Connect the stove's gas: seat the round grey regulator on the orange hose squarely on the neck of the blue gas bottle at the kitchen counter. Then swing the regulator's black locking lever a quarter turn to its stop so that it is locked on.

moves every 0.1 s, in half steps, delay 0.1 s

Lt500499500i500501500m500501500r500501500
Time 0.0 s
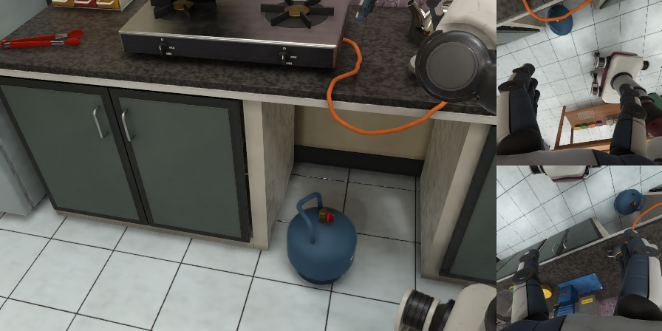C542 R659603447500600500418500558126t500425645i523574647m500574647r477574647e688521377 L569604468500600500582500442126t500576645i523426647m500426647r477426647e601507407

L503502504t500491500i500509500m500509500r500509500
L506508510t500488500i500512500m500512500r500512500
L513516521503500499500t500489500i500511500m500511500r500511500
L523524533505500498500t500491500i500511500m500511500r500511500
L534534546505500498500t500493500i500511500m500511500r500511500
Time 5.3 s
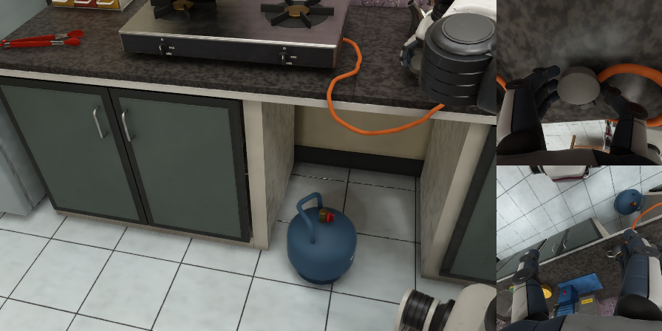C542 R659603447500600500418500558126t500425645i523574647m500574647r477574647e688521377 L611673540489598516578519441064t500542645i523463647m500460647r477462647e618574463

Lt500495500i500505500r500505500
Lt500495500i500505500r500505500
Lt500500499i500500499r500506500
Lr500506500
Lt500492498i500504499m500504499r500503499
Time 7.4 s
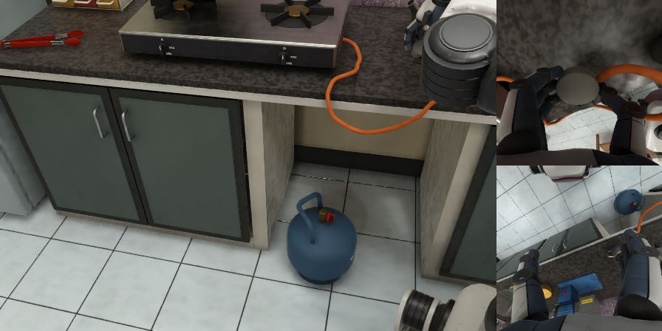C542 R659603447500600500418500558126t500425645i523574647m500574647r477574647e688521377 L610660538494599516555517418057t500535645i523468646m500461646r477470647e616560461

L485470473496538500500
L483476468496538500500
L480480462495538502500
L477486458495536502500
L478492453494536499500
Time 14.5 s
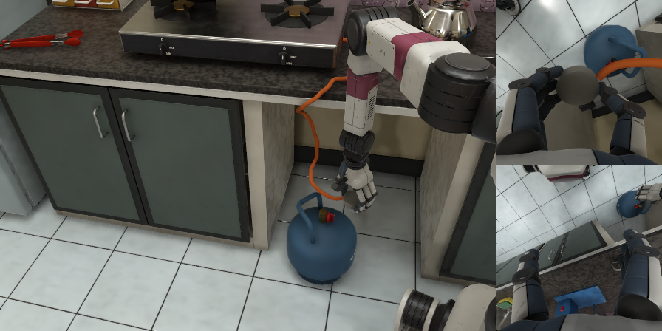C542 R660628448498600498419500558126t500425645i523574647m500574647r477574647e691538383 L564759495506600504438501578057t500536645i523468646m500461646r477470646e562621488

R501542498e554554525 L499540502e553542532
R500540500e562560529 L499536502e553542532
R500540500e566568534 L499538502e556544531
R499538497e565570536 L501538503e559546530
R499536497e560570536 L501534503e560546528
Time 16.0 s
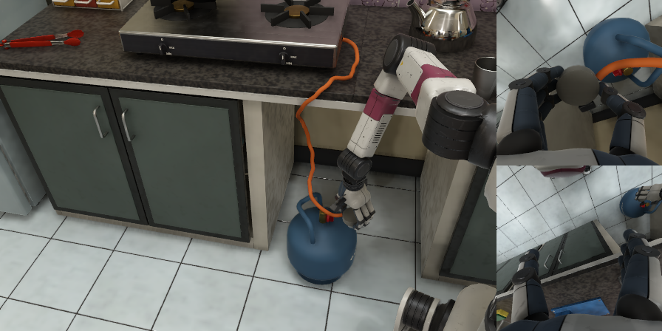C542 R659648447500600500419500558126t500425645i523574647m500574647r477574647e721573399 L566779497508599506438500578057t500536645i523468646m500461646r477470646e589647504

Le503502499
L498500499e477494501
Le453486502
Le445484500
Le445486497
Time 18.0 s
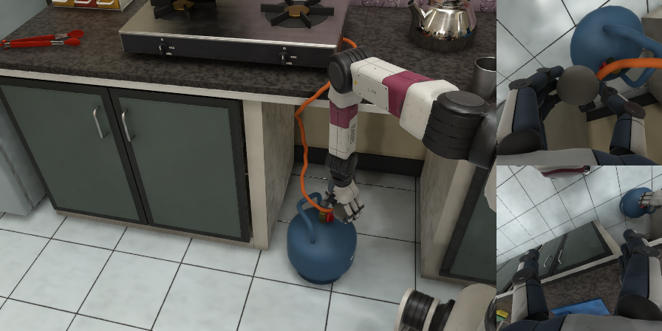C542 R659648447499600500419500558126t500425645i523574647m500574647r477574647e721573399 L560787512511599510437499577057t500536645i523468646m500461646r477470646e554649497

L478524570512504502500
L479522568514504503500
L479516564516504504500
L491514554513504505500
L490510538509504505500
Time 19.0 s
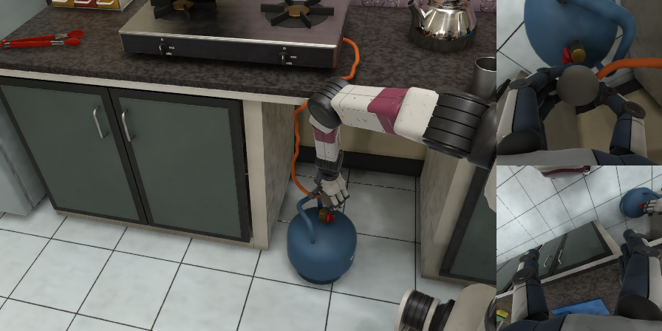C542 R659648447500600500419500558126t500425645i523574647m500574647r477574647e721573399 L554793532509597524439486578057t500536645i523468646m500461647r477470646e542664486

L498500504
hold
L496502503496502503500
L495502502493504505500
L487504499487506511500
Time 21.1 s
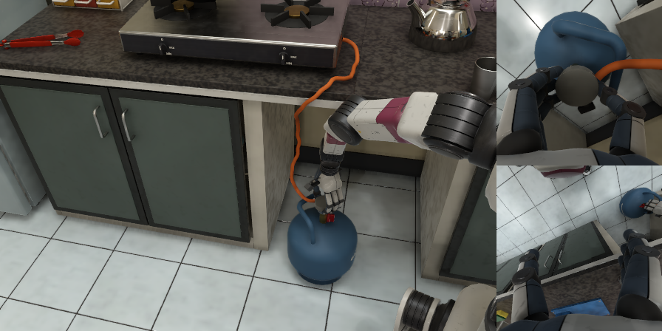C542 R659648447499600500419500558126t500425645i523574647m500574647r477574647e721573399 L548799532493600498447498585057t500534644i523468646m500460647r477469645e555678486

L499500497
L501496498
hold
hold
hold
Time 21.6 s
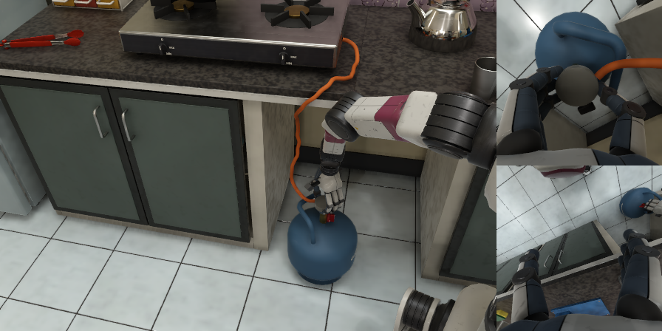C542 R659648447500600500419500558126t500425645i523574647m500574647r477574647e721573399 L549798532493600498448498585057t500534644i523467647m500460647r477469645e554675486

hold
L497494501
L497490501495500504500
L499488502494500506500
L500488500
L500492500497502505500
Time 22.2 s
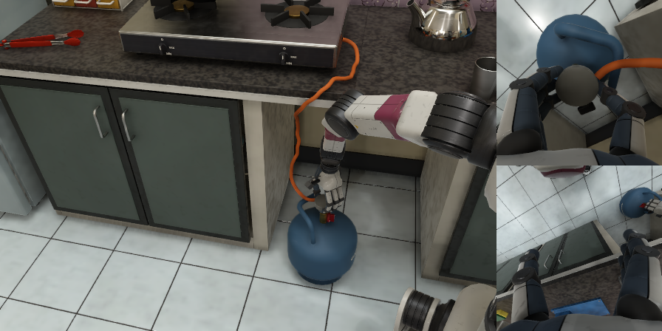C542 R659648447500600500419500558126t500425645i523574647m500574647r477574647e721573399 L548797532492600497447499585057t500534644i523467647m500460647r477469645e554674487

hold
L499498502
hold
hold
L500504500495502504500
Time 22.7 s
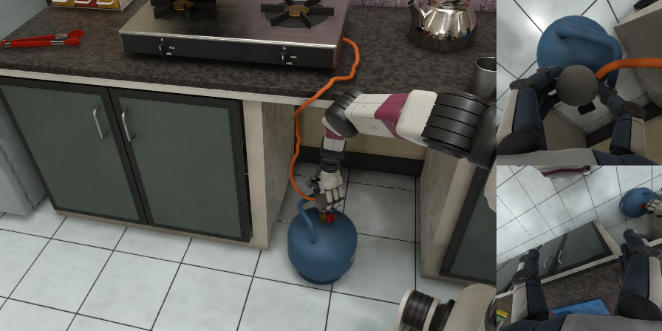C542 R659648447500600500419500558126t500425645i523574647m500574647r477574647e721573399 L548796532492600496447499585057t500534644i523467647m500460647r477469645e554674488

L502510501493500508500
L504514500
L502514501496502507500
L500512500
L501514498
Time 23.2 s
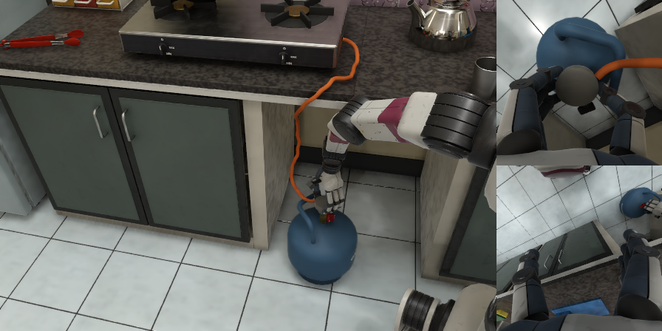C542 R659648447500600500419500558126t500425645i523574647m500574647r477574647e721573399 L549799532489599493447500585057t500534644i523467647m500460647r477469645e559679486

L501518498
L501520498
hold
L502520496
hold
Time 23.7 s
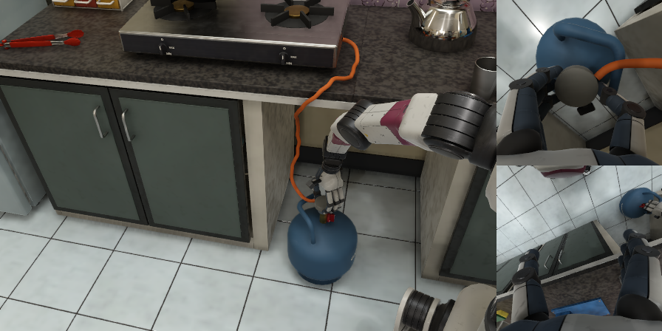C542 R659648447499600500419500558126t500425645i523574647m500574647r477574647e721573399 L548799532488599493447500585057t500533644i523467647m500459647r477468645e561682485

R498500504 L502520496
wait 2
L502512496
L502506496
L502500496
L502494496
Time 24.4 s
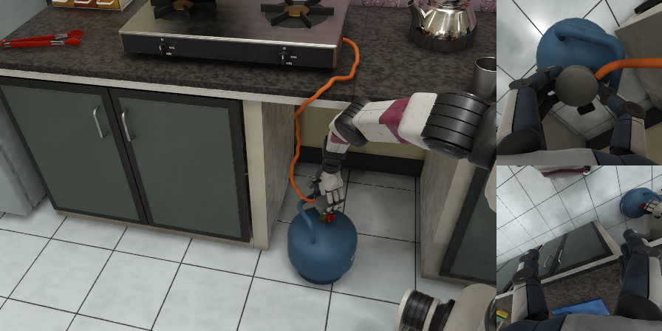C542 R659648447499600500419500558126t500425645i523574647m500574647r477574647e721573399 L548799532488599493447500585057t500534644i523467647m500459647r477468645e560680486

L501494498
hold
hold
hold
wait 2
L498492499501500503500
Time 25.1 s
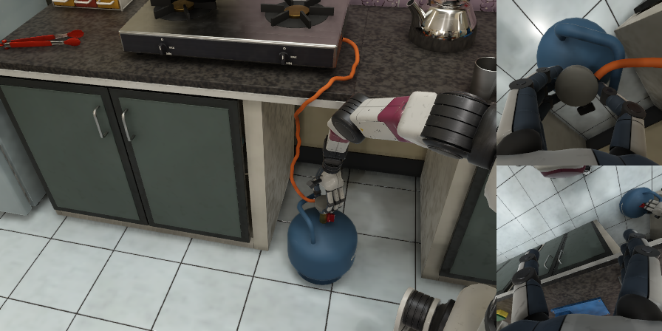C542 R659648447500600500419500558126t500425645i523574647m500574647r477574647e721573399 L549798532489599493447499585057t500534644i523467647m500459647r477468645e558678487

L498484499504500502500
L496474498507502499500
L497470496508502498500
L497472496507502499500
L496482498
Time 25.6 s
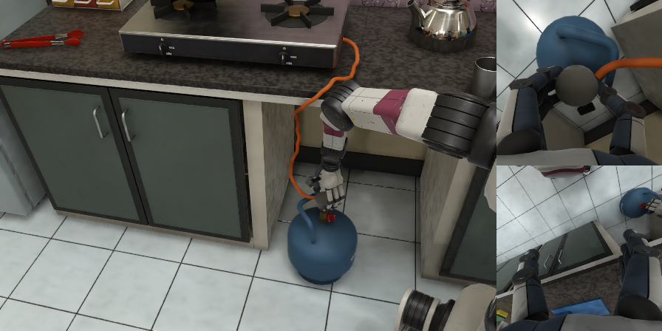C542 R659648447500600500419500558126t500425645i523574647m500574647r477574647e721573399 L548793531491600500446495584057t500534644i523467647m500459647r477468645e551669489

L499498502497502505500
L502512505490500506500
L503522506486500508500
L502526505485502510500
L503524504489502508500
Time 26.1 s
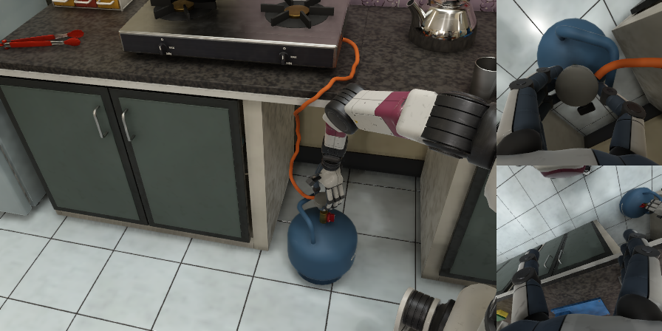C542 R659648447500600500419500558126t500425645i523574647m500574647r477574647e721573399 L548795532489599494446499584057t500534644i523467647m500459647r477468645e554671489

L502518501494502506500
L500516500
L501516498
L501516498501502503500e525536480
L499522497502502501500e526538478
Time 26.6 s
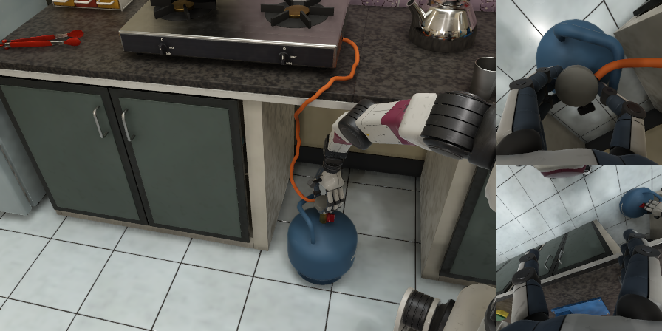C542 R659648447499600500419500558126t500425645i523574647m500574647r477574647e720573399 L548799532487599492447500584057t500534644i523467647m500459647r477468645e563683485

L500526496e529538480
L501530494503502504500e528538481
L501530494e523532483
Le518526487
Le514522492
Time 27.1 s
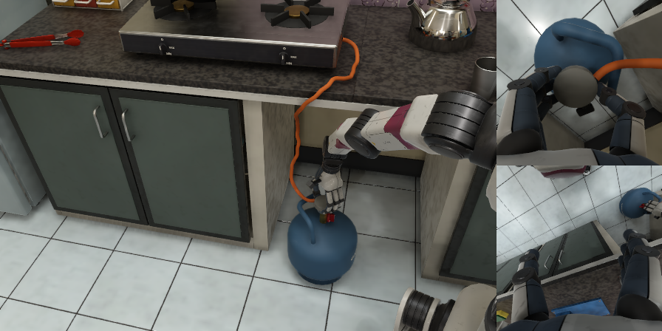C542 R659648446499600500419499558126t500425645i523574647m500574647r477574647e720573399 L548800533487599493446499584057t500532643i523465646m500457646r477468646e566686482

Le512516495
Le512512495
Le512512495
Le509512496
Le509512496
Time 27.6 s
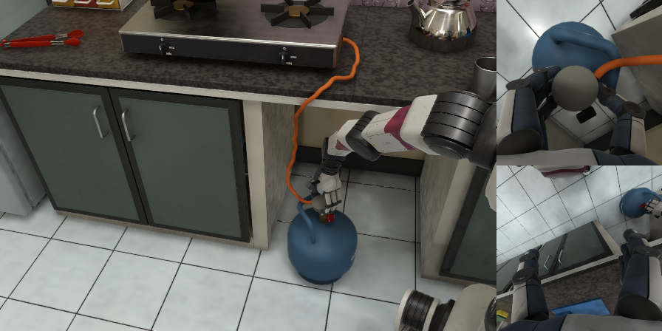C542 R659648447499600500419500558126t500425645i523574647m500574647r477574647e720573399 L546801533485599493446498584052t500531643i523464646m500461646r477476645e566688482

Le507512495
Le507512495
Le509510496
Le509510496
Le509512496
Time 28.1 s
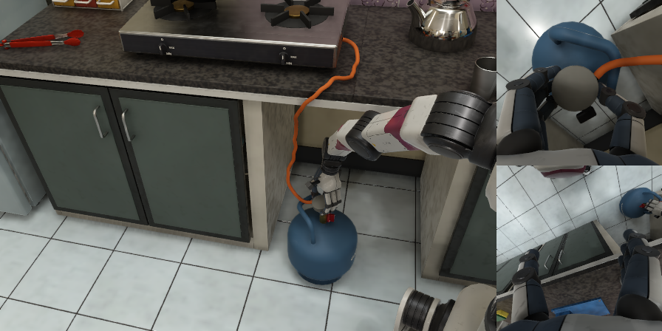C542 R659648447499600500419500558126t500425645i523574647m500574647r477574647e720573399 L546801533485599493446498584052t500531643i523464646m500461646r477476645e567688482

Le507512495
Le507512495
Le506510497
L519520494e504506500
L523520492e500500504
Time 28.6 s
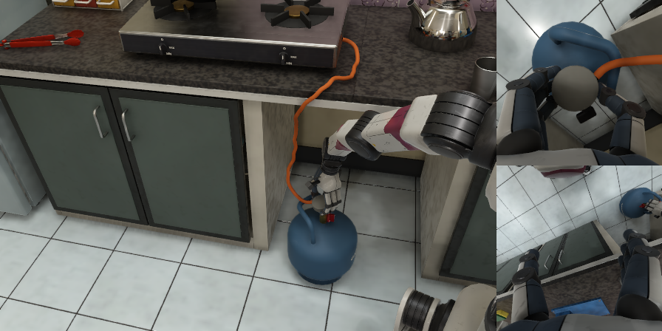C542 R659648447499600500419500558126t500425645i523574647m500574647r477574647e720573399 L546801533485599493446498584052t500531643i523464646m500461646r477476645e566687482

L525518491e499498506
L528518490e500500504
L531518490e503502504
L531518490e505504503
L528520490e510508499
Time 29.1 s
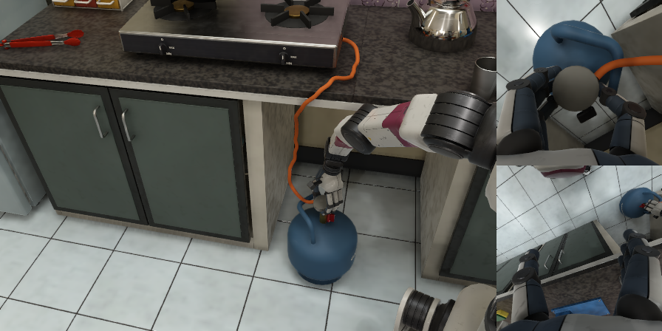C542 R659648447499600500419500558126t500425645i523574647m500574647r477574647e720573399 L548800532484599494447497584052t500532643i523465646m500462646r477477645e564683484

L525520491e509512496
Le507514495
hold
hold
hold
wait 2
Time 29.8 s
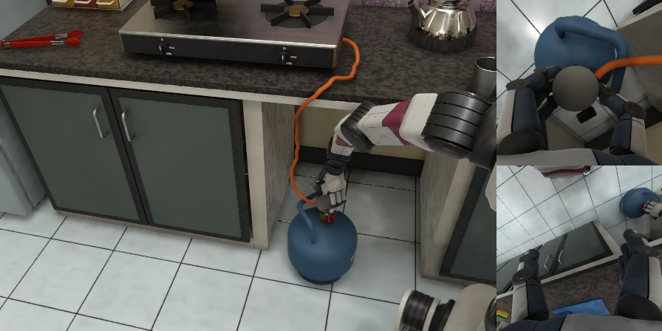C542 R659648447499600500419500558126t500425645i523574647m500574647r477574647e720573399 L550800532485599494446497584052t500532643i523465646m500462646r477477645e563683485

L511514492499504497500
L510504494499506497500
L509494496500508496500
L507482499503512495500
L510478503507518495500
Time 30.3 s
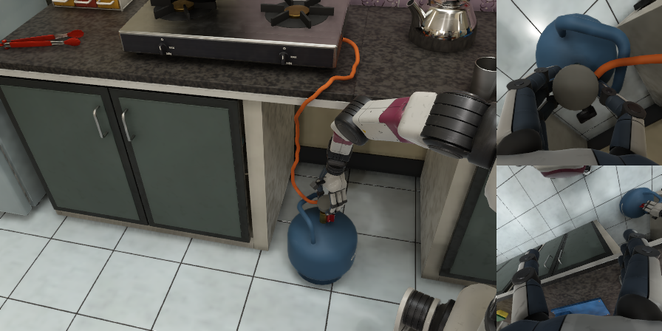C542 R659648447500600500419500558126t500425645i523574647m500574647r477574647e721573399 L552799532488599496450497587053t500532643i523465647m500462647r477476645e558677487

L515480506511522497500
L523490504512524495500
L523498504512526495500
L517500502508520498500
L513500501503514499500
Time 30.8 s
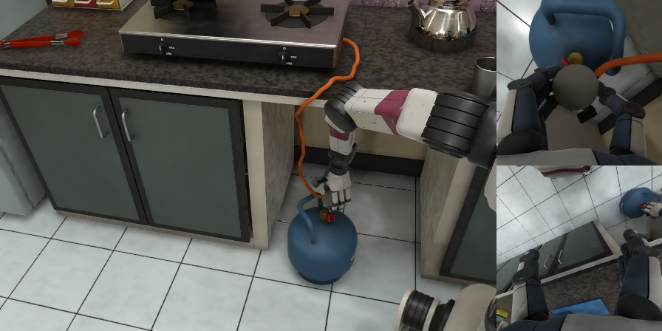C542 R659648447500600500419500558126t500425645i523574647m500574647r477574647e720573399 L556796534494599509466490594053t500532643i523465647m500462647r477476645e553670489

hold
L501500498
hold
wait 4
L497502501
hold
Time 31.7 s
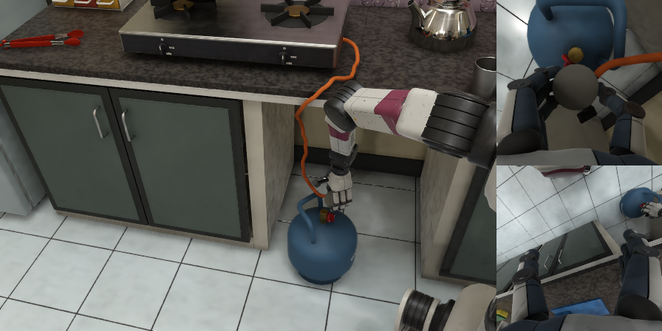C542 R659648447500600500419500558126t500425645i523574647m500574647r477574647e720573399 L558796534495599509469490595053t500532643i523465647m500462647r477476645e553670489

L499500502500502504500
hold
hold
hold
L496500498498504508500
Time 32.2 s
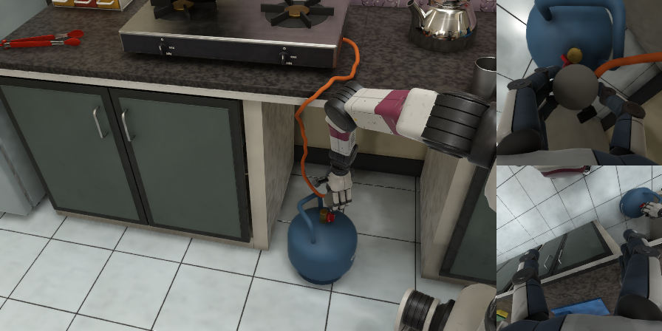C542 R659648447500600500419500558126t500425645i523574647m500574647r477574647e720573399 L557797534495599510470489595053t500532643i523465647m500462647r477476645e553670489

L495502497497508514500
L492502498496512520500
L489502499495512525500
L488502498495514529500
L488502498495514529500
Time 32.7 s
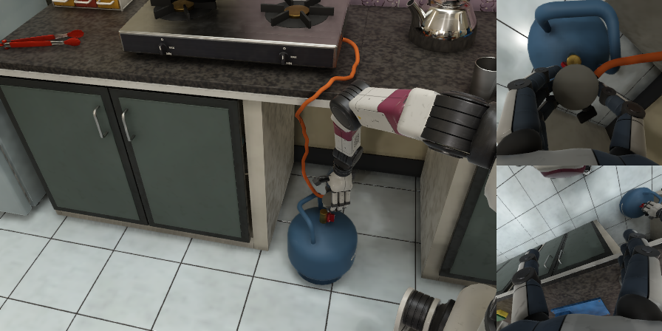C542 R659648447500600500419500558126t500425645i523574647m500574647r477574647e720573399 L556797533484598508477488597053t500532643i523465647m500462647r477476645e558670491

L488504498495514529500
L488506498493514530500
L488506498493514530500
L490506497495514529500
L491504495496512523500
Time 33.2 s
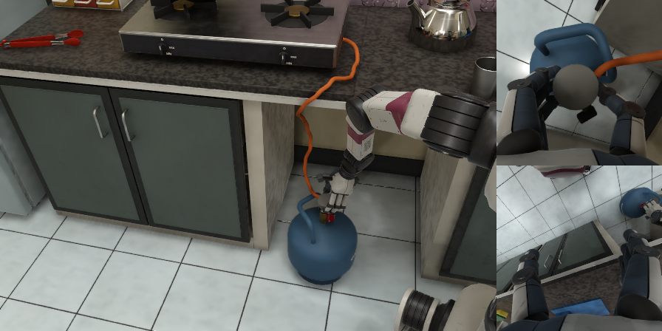C542 R659648447500600500419500558126t500425645i523574647m500574647r477574647e720573399 L552799532462592506491490599053t500532643i523465647m500462647r477475645e568675491

L495502497497508519500
hold
L502500501499504506500
hold
hold
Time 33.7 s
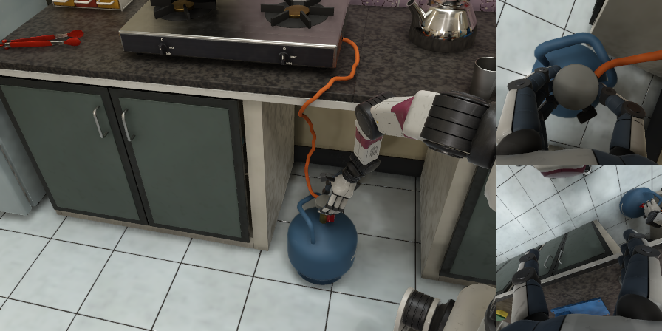C542 R659648447500600500419500558126t500425645i523574647m500574647r477574647e720573399 L550800532452588507497491600053t500532643i523465647m500462647r477475644e573679490

hold
L501498498
hold
L498498499i500521495r500509500
L497500496501500503500
